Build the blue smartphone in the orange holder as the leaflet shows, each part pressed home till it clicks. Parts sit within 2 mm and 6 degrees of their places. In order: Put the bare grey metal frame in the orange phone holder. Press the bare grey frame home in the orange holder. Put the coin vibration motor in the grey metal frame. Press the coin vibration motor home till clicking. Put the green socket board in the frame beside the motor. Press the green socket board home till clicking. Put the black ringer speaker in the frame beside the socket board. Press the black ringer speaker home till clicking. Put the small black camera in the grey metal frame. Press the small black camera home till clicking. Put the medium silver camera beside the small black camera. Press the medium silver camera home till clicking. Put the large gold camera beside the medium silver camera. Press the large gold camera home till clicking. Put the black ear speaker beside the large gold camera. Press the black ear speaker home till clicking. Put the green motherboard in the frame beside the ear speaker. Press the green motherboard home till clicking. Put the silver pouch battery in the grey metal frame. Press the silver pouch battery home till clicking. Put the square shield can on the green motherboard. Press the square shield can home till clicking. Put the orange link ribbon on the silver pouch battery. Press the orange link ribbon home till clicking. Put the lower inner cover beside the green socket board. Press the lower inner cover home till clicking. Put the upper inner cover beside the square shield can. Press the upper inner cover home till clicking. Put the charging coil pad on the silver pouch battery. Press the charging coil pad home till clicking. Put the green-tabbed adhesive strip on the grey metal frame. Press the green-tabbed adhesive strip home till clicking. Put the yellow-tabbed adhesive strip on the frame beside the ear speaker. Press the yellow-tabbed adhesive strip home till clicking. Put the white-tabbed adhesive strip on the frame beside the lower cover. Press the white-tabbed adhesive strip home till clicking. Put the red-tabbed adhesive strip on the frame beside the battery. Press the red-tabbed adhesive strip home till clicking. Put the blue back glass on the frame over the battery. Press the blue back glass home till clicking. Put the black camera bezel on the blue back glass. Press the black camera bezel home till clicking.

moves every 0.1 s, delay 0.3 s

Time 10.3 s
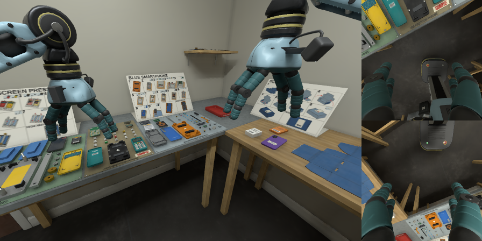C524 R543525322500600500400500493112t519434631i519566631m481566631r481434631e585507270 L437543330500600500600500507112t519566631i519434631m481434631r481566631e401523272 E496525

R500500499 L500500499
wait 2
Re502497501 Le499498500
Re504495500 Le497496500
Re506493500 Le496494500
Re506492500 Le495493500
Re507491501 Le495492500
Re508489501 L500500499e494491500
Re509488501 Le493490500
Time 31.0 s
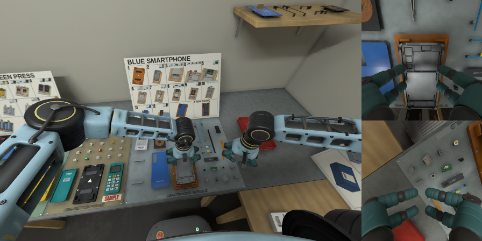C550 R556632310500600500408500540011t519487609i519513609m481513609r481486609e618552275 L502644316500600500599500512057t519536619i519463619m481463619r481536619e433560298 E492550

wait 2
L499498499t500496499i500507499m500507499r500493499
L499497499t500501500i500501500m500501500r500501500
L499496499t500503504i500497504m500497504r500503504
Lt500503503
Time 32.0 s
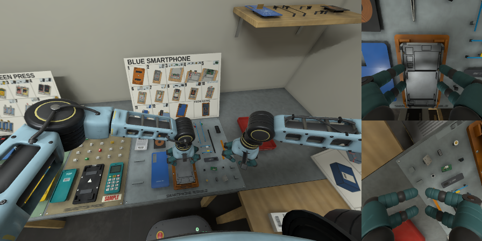C550 R556632310500600500408500540011t519487609i519513609m481513609r481486609e618552275 L502644316500600500599500512063t519539622i519461622m481461622r481539622e433560298 E492550

L499494499
hold
hold
hold
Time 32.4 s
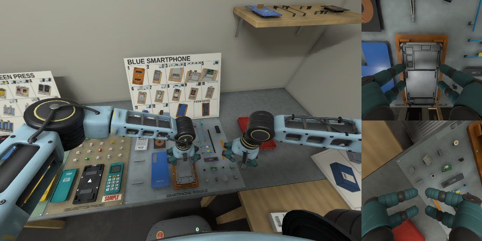C550 R556632310500600500408500540011t519487609i519513609m481513609r481486609e618552275 L502643316500600500599500512063t519539622i519461623m481461623r481539622e433559298 E492550

L500500493t500494494i500508492m500508492r500492492
L500501488t500487488i500513488m500513488r500487488
L500502484t500488489r500488489
L500502485t500490492i500509492m500509492r500491492
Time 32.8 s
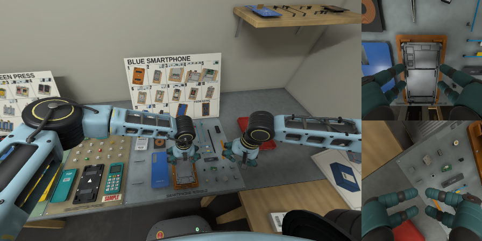C550 R556632310500600500408500540011t519487609i519513609m481513609r481486609e618552275 L502642315500600500599500512059t519538621i519462622m481463621r481538621e433559298 E492550

L500503489t500499500i500503499m500503499r500497499e501500500
L500505494499500500500t500493497i500511495m500511495r500489495e502501500
L500507498t500497499i500502499m500502499r500497499e502503500
L500508499t500499498i500501498m500501498e502503500
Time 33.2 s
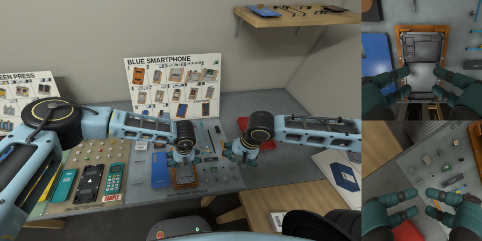C550 R556632310500600500408500540011t519487609i519513609m481513609r481486609e618552275 L502643311500600501599500512034t519525610i519475611m481475611r481525610e432559298 E492550

L499507499t500501500i500498500m500498500
L499507499
L499507499
L499508499
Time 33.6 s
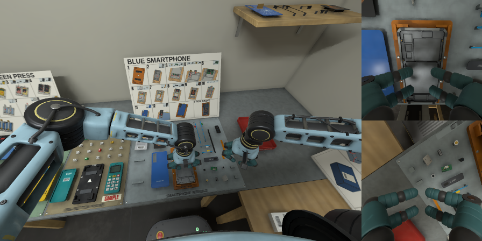C550 R556632310500600500408500540011t519487609i519513609m481513609r481486609e618552275 L502645310500600500599500512029t519523609i519478609m481478609r481521609e433559298 E492550

L499508499
L499508499
L499509499
L499511499
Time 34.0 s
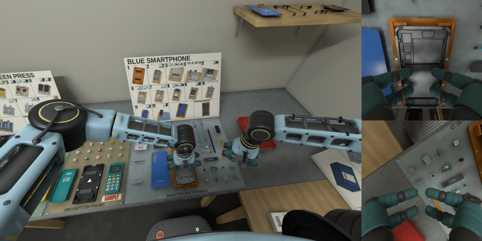C550 R556632310500600500408500540011t519487609i519513609m481513609r481486609e618552275 L502648310500600500599500512028t519522609i519478609m481478609r481522609e434561298 E492550

L499513499t500500501m500500501
L499514499
L499514500t500500501i500501501m500501501r500499501
Lt500498500i500504500m500504500r500496500
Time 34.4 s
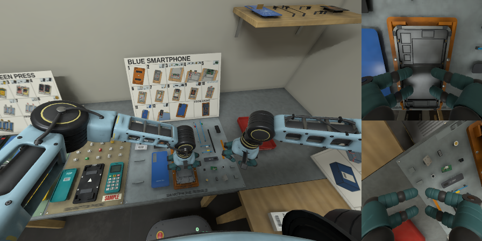C550 R556632311500600500408500539011t519487609i519513609m481513609r481486609e619552276 L502649311500600500599500512028t519522608i519478608m481478608r481521608e434561299 E492550

Lt500497499i500506498m500506498r500494498
L498512499
L497501499t500498500i500504500m500504500
L496490499t500500501i500501501m500501501r500500501
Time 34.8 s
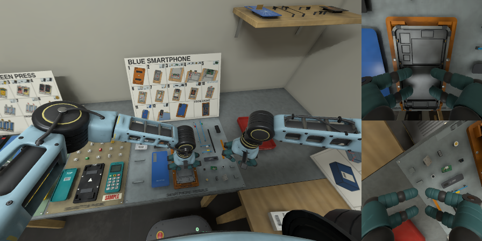C550 R556632311500600500408500539011t519487609i519513609m481513609r481486609e618552276 L503649312501600501599499511025t519520607i519480606m481479606r481519607e434562299 E492550

L496483499t500503502i500495503m500495503r500506503
L498479498i500495503m500495503
L499485498
L500492498
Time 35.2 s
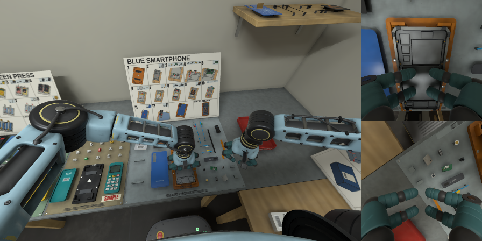C550 R556632310500600500408500539011t519487609i519513609m481513609r481486609e618552275 L502647310501600500599499512021t519520608i519482607m481482607r481517607e433560298 E492550

hold
hold
L499500499
R497500498 L497499500500498500500t500501500i500498500m500498500r500502500
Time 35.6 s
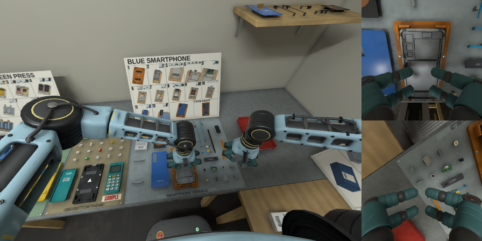C550 R556632311500600500408500540011t519487609i519513609m481513609r481486609e618552275 L502643311500600500599500512028t519522609i519478609m481478609r481522609e433558298 E492550

R491502495501500500500 L492498502500495500500
R480506490502500499500 L485497507500489500500t500501500
R466510483504500498500 L474495513500480500500
R454514478505500498500 L465494519500473500500
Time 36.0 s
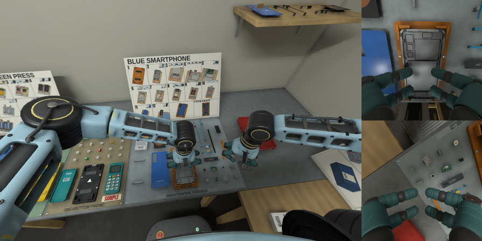C550 R555632310500600500408500540011t519487609i519513609m481513609r481486609e618552275 L501643311500600500599500514030t519523609i519477609m481477609r481523609e432558298 E492550

R447516475505500498500 L458492522500468500500
R449516476505500499500e454507550 L455492523500465500500
R458514480504500499500 L454491523500464500500
R470511484503500500500 L454491524500464501500
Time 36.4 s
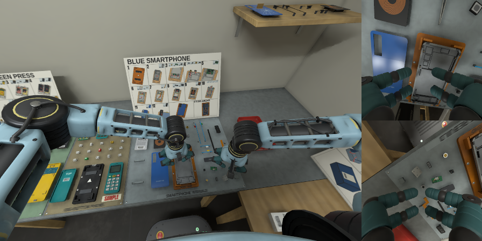C550 R542637304503600505408501540011t519487609i519513609m481513609r481486609e609553289 L491641317500600500591500541031t519523609i519476609m481476609r481523609e423556297 E492550

R481509489502500500500 L454491524500464501500
R489506494 L454491524500464501500
R495504497 L454491524500465501500
L455491524500465501500
